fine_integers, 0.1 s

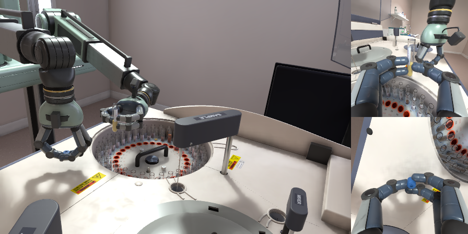R 659 -330 25, 0 0 -100, 82 58 -1, 0, tips 0 -10 130, 12 12 131, -12 -2 127. L 708 -214 91, 26 -97 0, -97 -26 0, 4, tips 0 12 130, 12 -9 131, -12 -9 131. Camera 1134 -691 388, -43 81 -40, 86 50 8
65927,-32975,2455,-14406,-27892,71,0,0,-997,12954,1151,1170,13135,-1152,-172,12708,70813,-21414,9103,14001,-10737,13962,432,0,1216,12964,1152,-939,13053,-1152,-914,13086

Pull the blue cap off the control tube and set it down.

65867,-32973,1750,-14405,-27894,68,47,0,-397,12704,1152,-280,12185,-1152,-172,12658,70811,-21418,9106,13997,-10737,13965,0,0,-378,11862,1152,388,12257,-1151,422,12332
